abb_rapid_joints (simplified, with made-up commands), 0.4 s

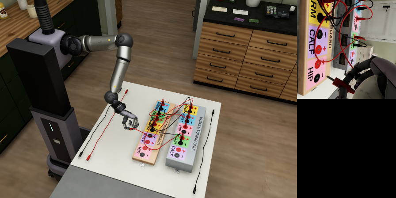R joints -31 112 70 113 -29 57 7, -179 -575 138, -59 -25 -77, 40 -92 -1, 1, tips 15 29 90, 16 47 91, 5 38 53, -8 36 47. Torso joints 828. Base. Camera -943 -949 1185, 67 25 -69, 35 -94 1
MoveAbsJ [-31.0,111.7,70.3,113.0,-29.3,56.6,6.7], v10, fine, tool0;
g_MoveTo 1.3;
Set_thumb [14.6,28.6,89.8];
Set_index [16.4,47.1,91.2];
Set_middle [5.3,37.8,53.2];
Set_ring [-8.2,35.6,46.9];
Set_torso [827.8];
Set_base [0.0,0.0,0.0];

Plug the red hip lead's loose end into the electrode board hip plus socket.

MoveAbsJ [-35.8,105.2,83.9,97.6,-2.7,46.3,-19.8], v200, fine, tool0;
g_MoveTo 0.0;
Set_thumb [18.4,47.6,77.8];
Set_index [19.5,29.9,79.0];
Set_middle [5.3,37.8,53.1];
Set_ring [-8.2,36.6,46.8];
Set_base [-0.1,0.0,0.0];
